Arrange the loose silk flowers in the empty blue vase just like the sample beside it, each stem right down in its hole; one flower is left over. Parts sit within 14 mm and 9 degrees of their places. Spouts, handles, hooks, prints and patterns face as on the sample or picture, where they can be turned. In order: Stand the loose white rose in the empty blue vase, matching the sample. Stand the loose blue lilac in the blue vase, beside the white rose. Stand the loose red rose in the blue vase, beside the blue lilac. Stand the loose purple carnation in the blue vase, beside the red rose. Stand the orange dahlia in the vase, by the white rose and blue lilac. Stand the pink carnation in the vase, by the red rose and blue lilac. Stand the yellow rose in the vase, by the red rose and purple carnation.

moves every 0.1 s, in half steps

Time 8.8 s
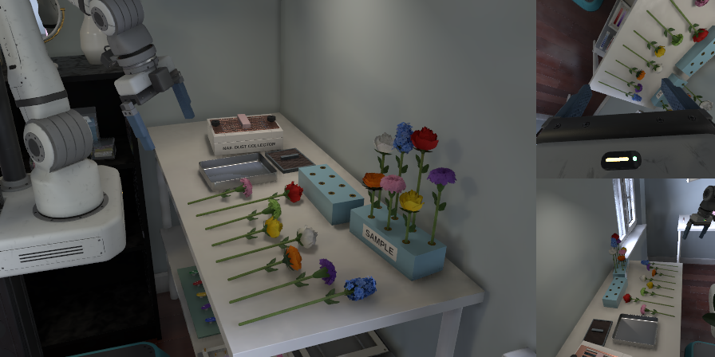C526 R454588484528596506550480584110e363506532

hold
hold
R502502500498496500500
R504504500498490502500
R506506499496482502500
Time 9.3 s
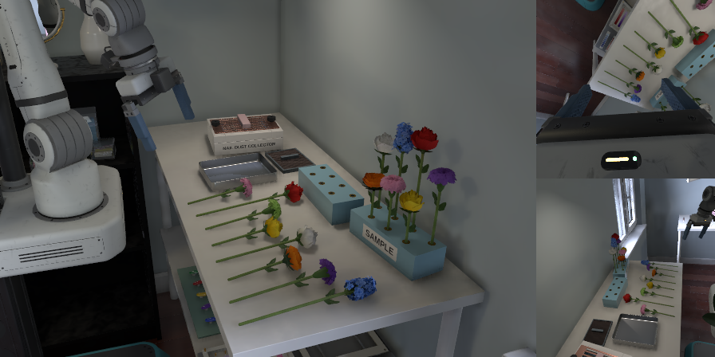C526 R454589484527596507547481586110e364506531

R510508497494476503500
R514510496492468503500
R516514498490460505500
R518518498491454507500
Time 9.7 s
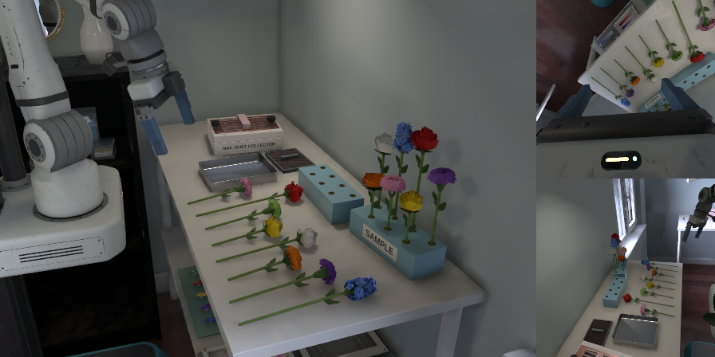C526 R456591484524597507529486595110e368504528

R520520498489448507500
R524522497489440507500
R526526499489434507500
R528530499491428507500
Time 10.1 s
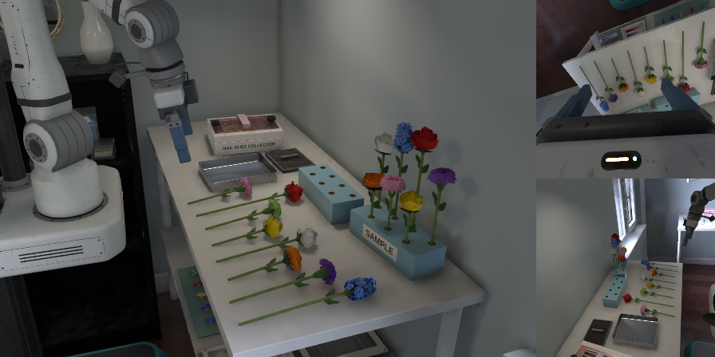C526 R461595483515598508489493599110e376502522

R530532501491424507500
R532536500491420509500
R532540502493416509500
R533542504495410509500
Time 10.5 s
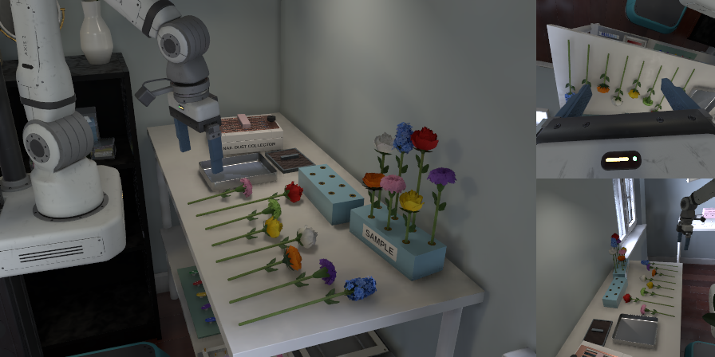C526 R467602484505600508439496579110e389502515

R533546506497408508500
R535548508499406510500
R535550508501404510500
R533552510501402510500
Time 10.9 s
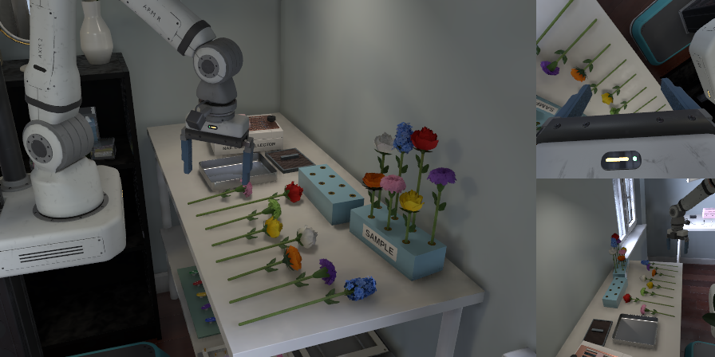C526 R475613485491599507402490517110e404504509

R532554513503404510500
R530556515507404511500
R530556515509406513500
R528556517509408513500
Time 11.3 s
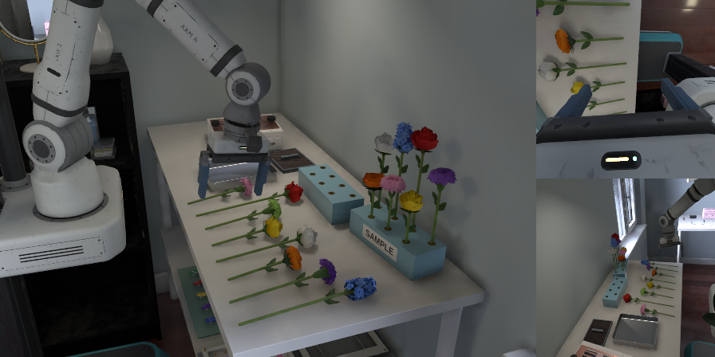C526 R480623488481598503410484460110e420508507

R526556519511410513500
R522556518514414515500
R520554516514418515500
R518552516513422513500
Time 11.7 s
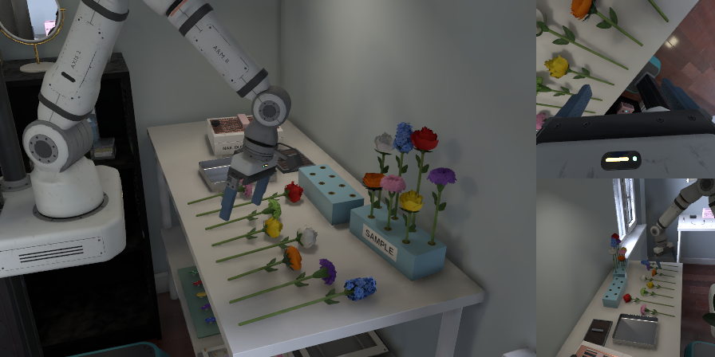C526 R485636491470595496457483412110e434514507

R516548518513428513500
R514546517513434513500
R512542515513440513500
R509538513513448513500
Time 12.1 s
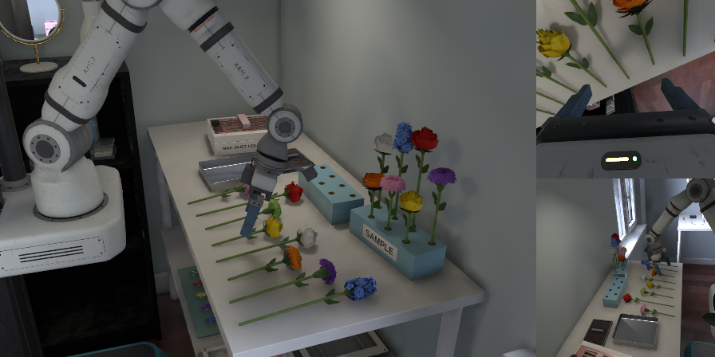C526 R488645495465593491501491400110e444521509

R505534513511454511500
R505530511509460509500
R505524510507468507500
R503518506507476507500
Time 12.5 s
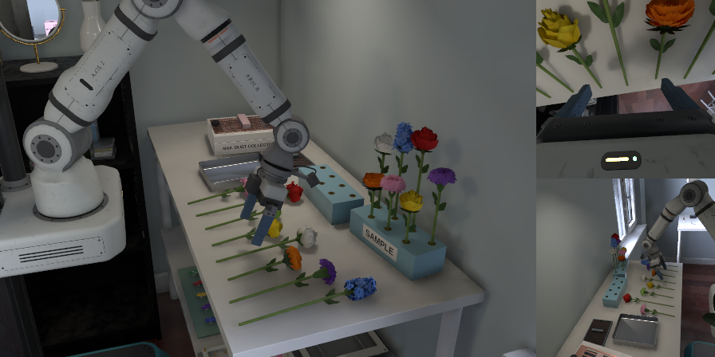C526 R489650497462591487525497403110e450525510

R502512504504484504500
R500506502502490502500
R500502502
hold
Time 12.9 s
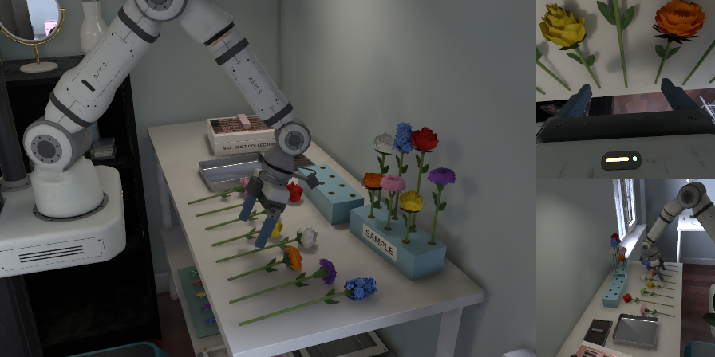C526 R489652497461591486533500406110e452526511

hold
R500500500500500500460
R498508500500500500460
R494516499500500500460
R494522499500500500460
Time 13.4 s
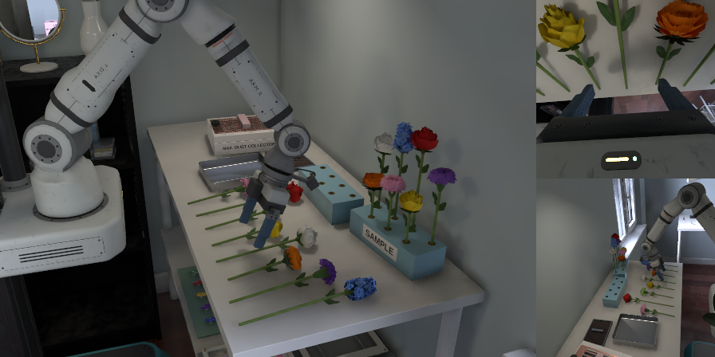C526 R489653497461591486533500406096e453527511

R494524499500500500460
R496524500500500500460
R496524500500500500460
R500524500500500500460
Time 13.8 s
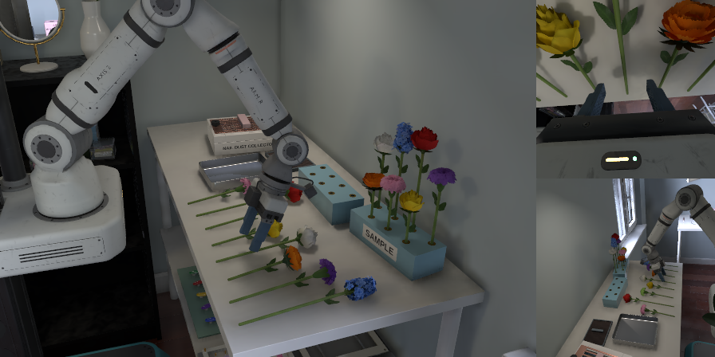C526 R488658497461591486533500406060e455529511

R500524500500500500464
R500524500
R500524500
R500522500
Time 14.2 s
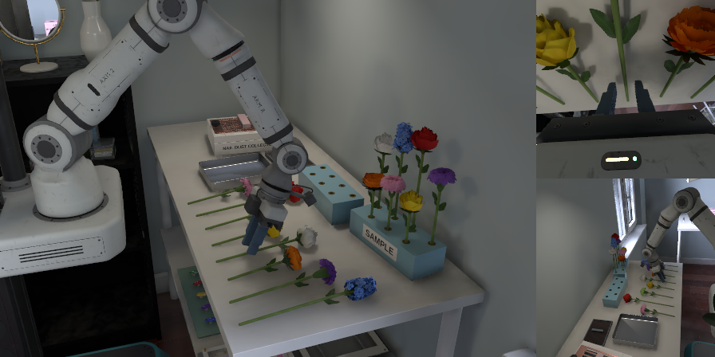C526 R488663497461591486533500406024e458532510

R500520500
R500512500
hold
R500500500
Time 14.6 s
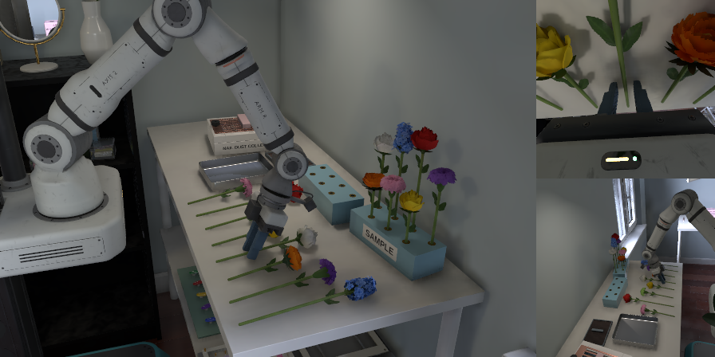C526 R488666497461591486533500406024e460534510

hold
hold
R500500500500500500476
hold
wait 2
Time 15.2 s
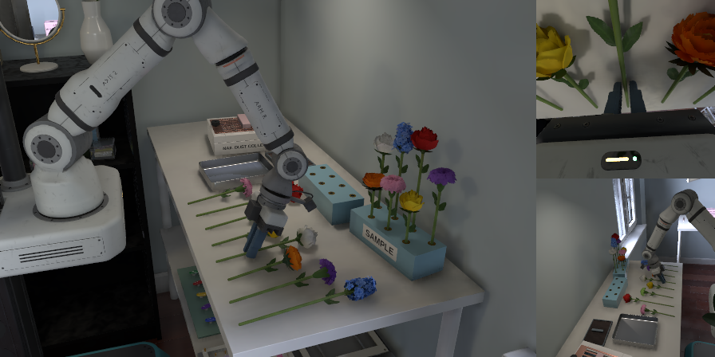C526 R488666497461591486533500406007e460534510

hold
hold
R500492500
R500478502502500500500
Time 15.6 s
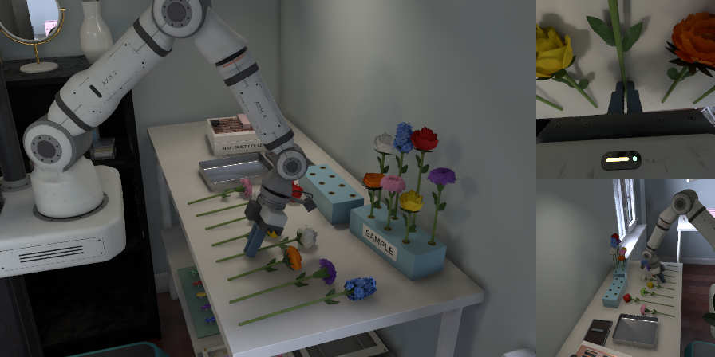C526 R488666497461591486533500406004e460534510

R504460514504500496500
R511442529505500489500
R519434544508500479500
R524436558511500471500
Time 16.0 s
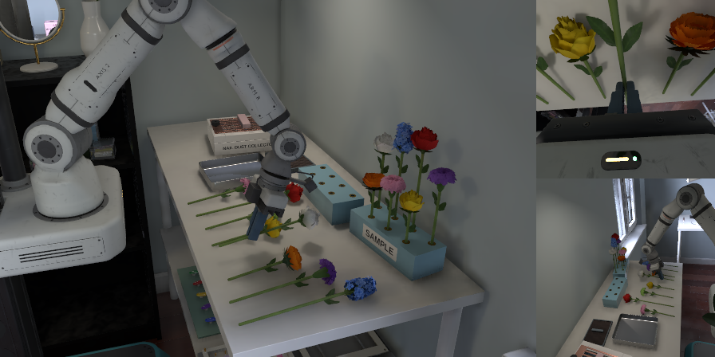C526 R490656502467594489533501406004e452526513

R527444565512500464500
R532452569512500462500
R534458571512500460500
R534462573512500460500
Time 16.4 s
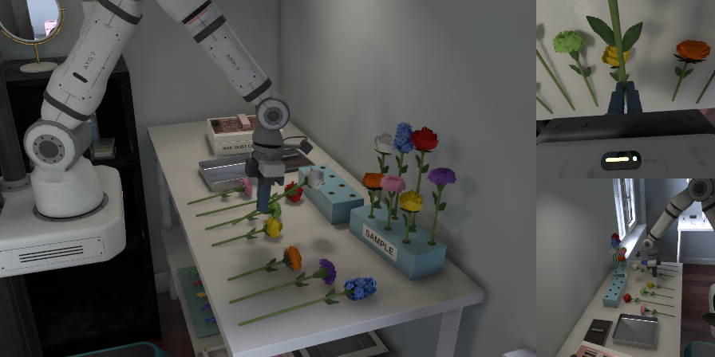C526 R496646516492600496533499406004e439517517

R534464575512500460500
R534466575512500460500
R536468574512500460500
R536470574512500460500
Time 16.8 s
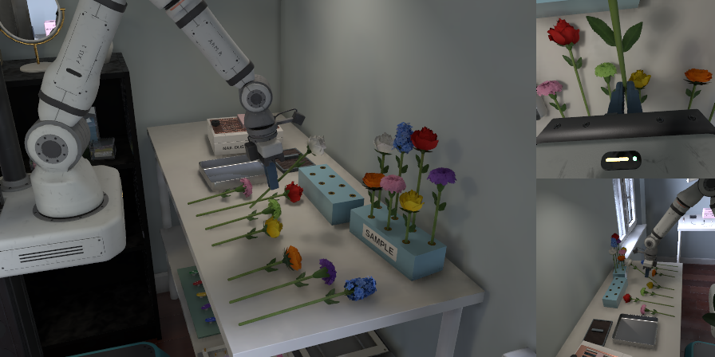C526 R502640529516599503533497406004e429512521

R537472576512500462500
R537472576514502462500
R536476574514502462500
R538476574514500460500
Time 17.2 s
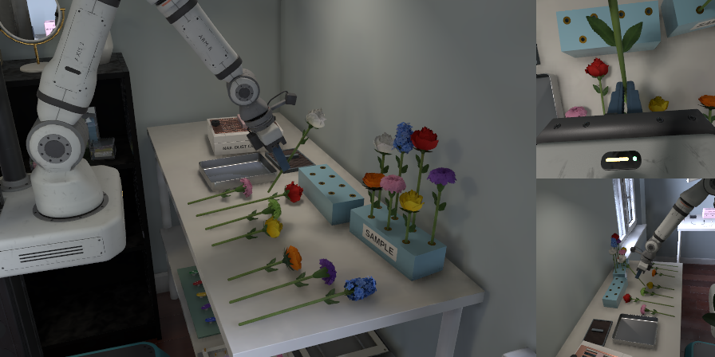C526 R511634546544589511531497405004e425510525

R538478574514498462500
R539478576516498462500
R539482578516498462500
R541484578516498462500
